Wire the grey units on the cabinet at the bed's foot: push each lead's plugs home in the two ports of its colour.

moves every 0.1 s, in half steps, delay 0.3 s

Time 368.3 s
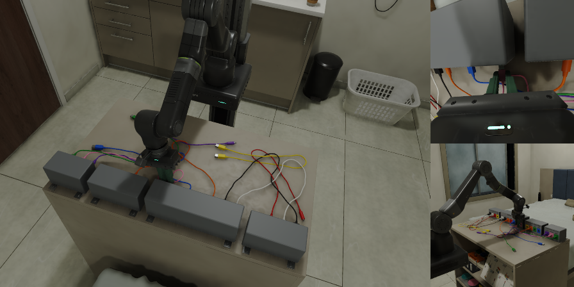C547 R475715399520595477409527531014e496597474

R499498504509496534500
R503496503509498536500
R501496502504498530500
R499496502502498517500
R499498502500500506500
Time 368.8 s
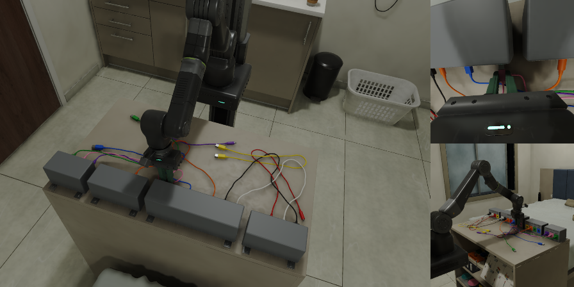C547 R474715399509598481406514530014e500596473

hold
hold
hold
R497498495498500499500
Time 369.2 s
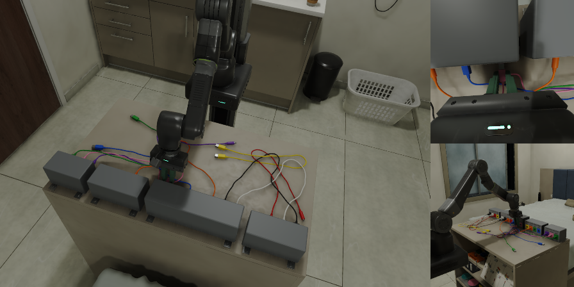C547 R475714399495598483405500530014e505595473

R493500488496500501500
R494500486
R495500486
hold
hold
